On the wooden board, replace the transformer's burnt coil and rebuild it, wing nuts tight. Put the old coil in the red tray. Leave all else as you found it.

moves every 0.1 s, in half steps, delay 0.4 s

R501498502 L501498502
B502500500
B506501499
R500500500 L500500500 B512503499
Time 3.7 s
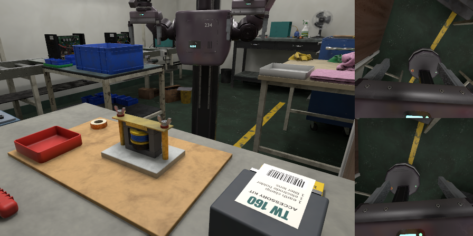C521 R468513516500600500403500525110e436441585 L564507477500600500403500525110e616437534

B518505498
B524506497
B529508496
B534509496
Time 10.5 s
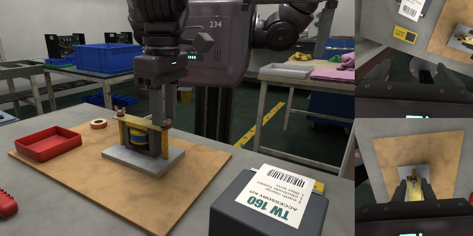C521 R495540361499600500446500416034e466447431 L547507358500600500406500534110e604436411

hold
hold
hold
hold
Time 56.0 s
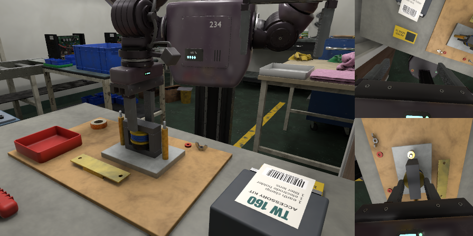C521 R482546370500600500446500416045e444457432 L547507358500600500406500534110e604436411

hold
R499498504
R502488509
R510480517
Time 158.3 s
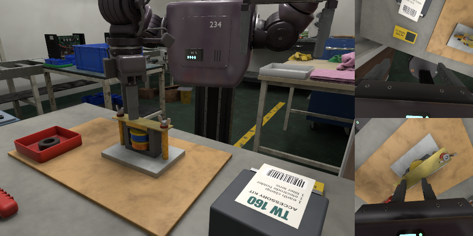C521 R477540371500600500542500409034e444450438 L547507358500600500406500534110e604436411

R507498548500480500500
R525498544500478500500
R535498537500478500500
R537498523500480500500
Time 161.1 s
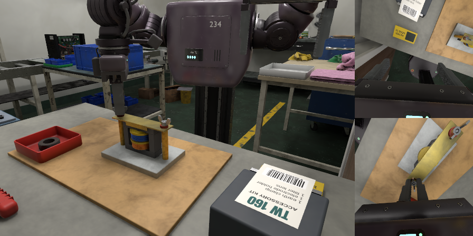C521 R469541378500600500504500400012e433454442 L547507358500600500406500534110e604436411

R501498502500586500500
R501498502500542500500
R501498502500514500500
hold
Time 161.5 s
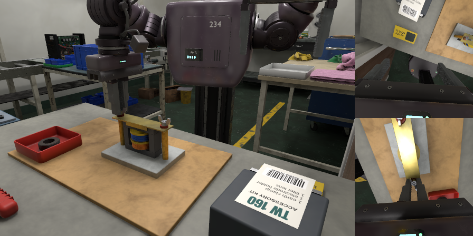C521 R469541378500600500431500428011e433455442 L547507358500600500406500534110e604436411

hold
R501498502500504500540
R501498502500504500540
R501498502500504500540
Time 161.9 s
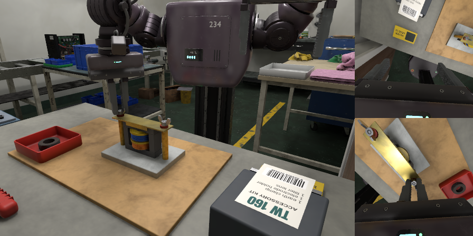C521 R469541378500600500409500457012e433455441 L547507358500600500406500534110e604436411

R501498502500502500540
R499500502500502500533
hold
hold
hold
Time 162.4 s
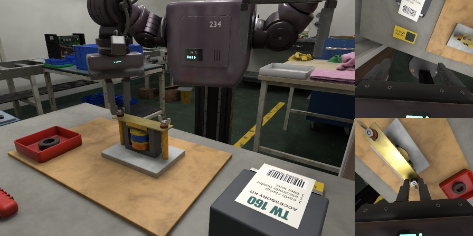C521 R469541378500600500409500459027e433455441 L547507358500600500406500534110e604436411

R501488502e507490504
R501468502e517472513
R496456513e512468522
R489456532e495476534
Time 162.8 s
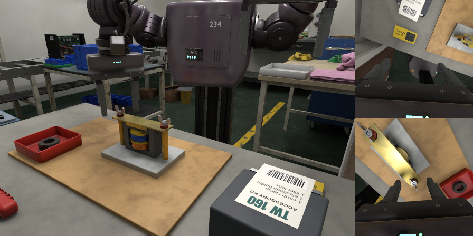C521 R469541378500600500409500459060e433456441 L547507358500600500406500534110e604436411

R478460556e477482552
R467462578e472476577
R462472591e465482588
R464484592e461500580
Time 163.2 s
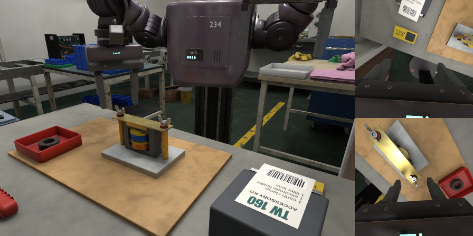C521 R469536379500600500409500460060e435451445 L547507358500600500406500534110e604436411

R470498575e464512560
R482512547e476514535
R491514524
R497506510
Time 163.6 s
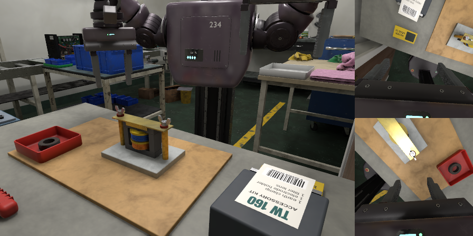C521 R464528391500600500409500459060e428446461 L547507358500600500406500534110e604437411

hold
hold
hold
hold
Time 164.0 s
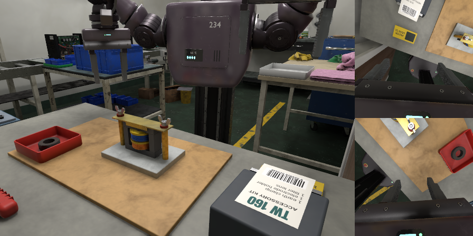C521 R458529405500600500409500459060e422449471 L547507359500600500406500534110e603437411

hold
hold
hold
hold
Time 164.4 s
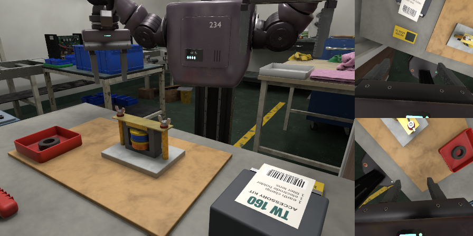C521 R458529406500600500409500459060e422449471 L547507359500600500406500534110e603437411

hold
hold
hold
hold
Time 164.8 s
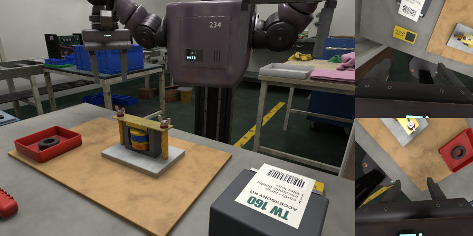C521 R458529406500600500409500459060e422449471 L547507358500600500406500534110e603437411

hold
hold
hold
hold
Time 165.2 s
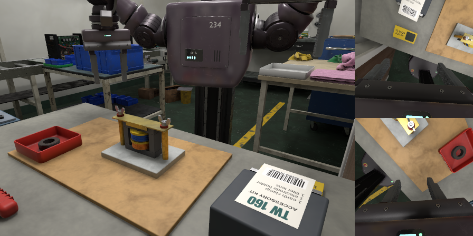C521 R458529406500600500409500459060e422449471 L547507358500600500406500534110e603437411

done
